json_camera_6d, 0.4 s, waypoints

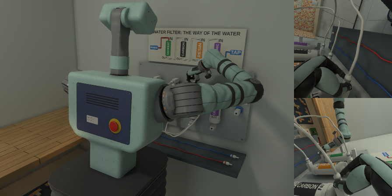R 244 -77 1266, 14 71 69, -89 -23 41, 3, tips 14 28 104, 13 50 105, 6 38 53. L 38 107 1452, 14 73 67, -81 -30 50, 3, tips 11 -28 104, 13 -50 105, 6 -38 53. Camera 1433, 1 -96 -28
{"right": {"position": [0.244, -0.077, 1.266], "rotation": [-0.445, 0.664, -0.600, -0.885, -0.225, 0.407], "gripper": 0.003, "thumb": [0.014, 0.028, 0.104], "index": [0.013, 0.050, 0.105], "middle": [0.006, 0.038, 0.053]}, "left": {"position": [0.038, 0.107, 1.452], "rotation": [-0.569, 0.616, -0.544, -0.809, -0.304, 0.503], "gripper": 0.003, "thumb": [0.011, -0.028, 0.104], "index": [0.013, -0.050, 0.105], "middle": [0.006, -0.038, 0.053]}}

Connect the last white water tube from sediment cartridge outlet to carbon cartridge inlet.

{"right": {"position": [0.244, -0.076, 1.265], "rotation": [-0.446, 0.664, -0.600, -0.885, -0.225, 0.408], "gripper": 0.007, "thumb": [0.015, 0.025, 0.104], "index": [0.013, 0.054, 0.105], "middle": [0.006, 0.038, 0.053]}, "left": {"position": [0.038, 0.108, 1.450], "rotation": [-0.570, 0.615, -0.545, -0.809, -0.303, 0.504], "gripper": 0.008, "thumb": [0.012, -0.025, 0.104], "index": [0.013, -0.053, 0.105], "middle": [0.006, -0.038, 0.052]}}
